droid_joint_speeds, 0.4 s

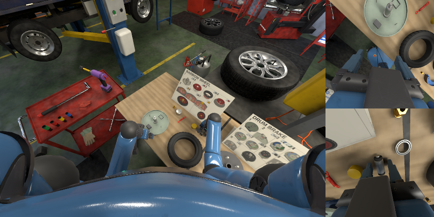R joints 14 2 89 0 -91 36, 437 -302 26, 0 0 -100, -76 -65 0, 45. L joints -20 -17 142 0 -109 9, 334 123 220, 25 -9 -96, -19 -98 5, 94. Torso joints 840. Base. Camera 100 2 892, 53 2 -85, 3 -100 0

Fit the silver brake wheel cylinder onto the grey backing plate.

[0.00, 0.00, -0.03, 0.00, 0.03, 0.00, 0.95, 0.00, 0.00, 0.00, 0.00, 0.00, 0.00, 0.00, 0.000, 0.000, 0.000, 0.000]
